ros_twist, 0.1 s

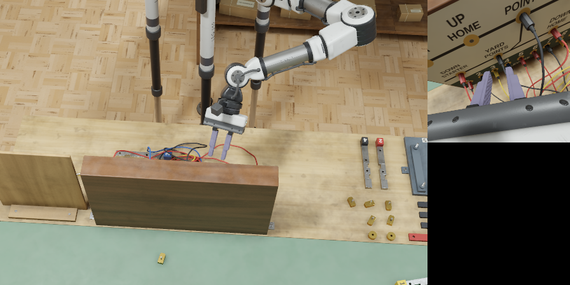R 482 -517 215, 29 -65 -70, -91 -42 0, 26. Base. Camera 1041 -1205 1596, -36 43 -83, 74 67 3

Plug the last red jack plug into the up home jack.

twist: {linear: {x: -0.231, y: -0.149, z: 0.064}, angular: {x: 0.01, y: -0.01, z: -0.73}}
gripper: {position: 0.026}
cmd_vel: {linear: {x: 0.000, y: 0.000}, angular: {z: 0.00}}
